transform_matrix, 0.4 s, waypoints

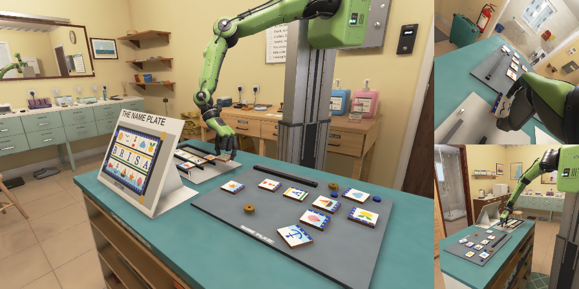R 146 -564 66, 7 -8 -99, 90 43 3, 33, tips 15 15 124, 15 80 125, 7 45 63, -10 43 55. Base. Camera 877 -838 367, -90 30 -32, 33 94 -3
matrix: -0.429 0.901 0.069 0.146 0.898 0.433 -0.080 -0.564 -0.102 0.027 -0.994 0.066; gripper: 0.033; thumb: 0.015 0.015 0.124; index: 0.015 0.080 0.125; middle: 0.007 0.045 0.063; ring: -0.010 0.043 0.055
base: 0.000 0.000 0.000

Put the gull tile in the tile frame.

matrix: -0.507 0.860 0.055 0.118 0.861 0.509 -0.023 -0.545 -0.047 0.036 -0.998 0.070; gripper: 0.019; thumb: 0.015 0.024 0.123; index: 0.016 0.071 0.124; ring: -0.010 0.043 0.056
